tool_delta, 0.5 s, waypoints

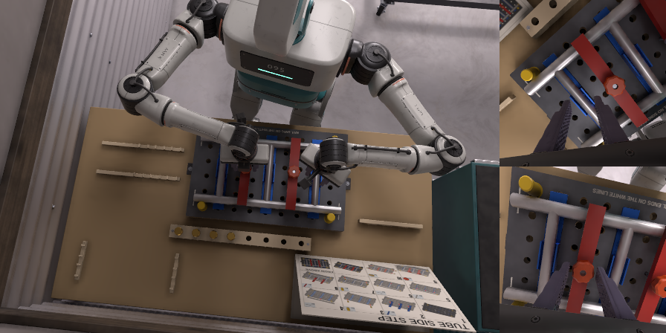R -20 1182 292, 0 100 0, 100 0 -4, 47. L 192 1159 255, 0 100 0, -80 0 60, 41. Base. Camera 2110, -1 97 24, 100 1 0

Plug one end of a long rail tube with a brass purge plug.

R500500500500500395460 L500500500500500500500 B500500500
